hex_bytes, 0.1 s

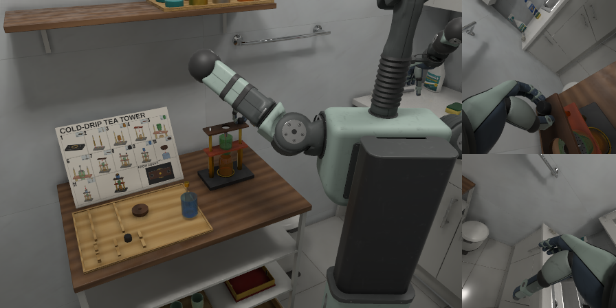R 611 451 1178, 0 100 0, 1 0 100, 81, tips 13 -10 103, 18 89 104, 3 90 105, -11 90 102. L 37 630 1291, -3 100 -1, -70 -3 -71, 29, tips 13 -18 105, 20 -60 105, 6 -60 105, -8 -34 55. Base. Camera 879, 0 52 85, 100 0 0

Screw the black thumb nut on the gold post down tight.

8057FF7FF8008008000008008008008008008008008008008008008008008008007FD80B56DA1B800800800800800800800800800800800800800800800
